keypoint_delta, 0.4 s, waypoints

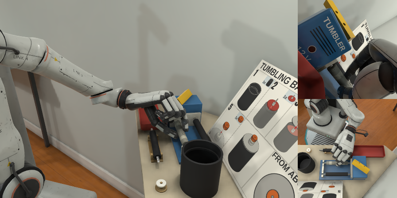R 94 441 675, 58 68 -45, 78 -62 9, 5, tips 22 47 176, 22 86 177, 9 61 102, -14 57 91, -30 56 82. Camera 487, 0 43 90, 100 1 0

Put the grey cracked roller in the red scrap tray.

R498476488501498500493505499t501512497i502491497m500500493r500500494l501502495
